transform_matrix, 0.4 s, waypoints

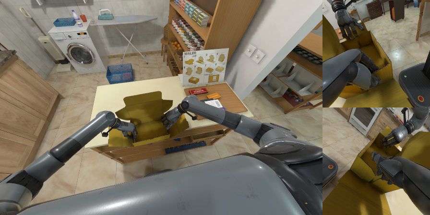R 441 -155 906, 2 1 -100, -2 100 1, 0, tips 67 95 79, 27 73 101, 6 75 107, -15 70 102. L 396 121 891, -32 -2 -95, -4 100 -1, 0, tips 16 -40 124, 24 -53 124, 6 -52 125, -13 -51 123. Base. Head -12 55. Camera 119 -15 1581, 56 -12 -82, -21 -98 0
right matrix: -1.000 -0.020 0.018 0.441 -0.020 1.000 0.012 -0.155 -0.019 0.011 -1.000 0.906; gripper: 0.000; thumb: 0.067 0.095 0.079; index: 0.027 0.073 0.101; middle: 0.006 0.075 0.107; ring: -0.015 0.070 0.102
left matrix: -0.946 -0.042 -0.322 0.396 -0.038 0.999 -0.019 0.121 0.323 -0.005 -0.946 0.891; gripper: 0.000; thumb: 0.016 -0.040 0.124; index: 0.024 -0.053 0.124; middle: 0.006 -0.052 0.125; ring: -0.013 -0.051 0.123
base: 0.000 0.000 0.000
head: -0.209 0.959

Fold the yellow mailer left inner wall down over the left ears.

right matrix: -1.000 -0.020 0.007 0.441 -0.020 1.000 0.005 -0.155 -0.007 0.005 -1.000 0.903; thumb: 0.066 0.094 0.079; ring: -0.015 0.072 0.103
left matrix: -0.941 -0.039 -0.335 0.399 -0.036 0.999 -0.015 0.120 0.335 -0.002 -0.942 0.885; thumb: 0.022 -0.078 0.103; index: 0.023 -0.036 0.115; middle: 0.006 -0.040 0.119; ring: -0.012 -0.042 0.118
head: -0.212 0.957
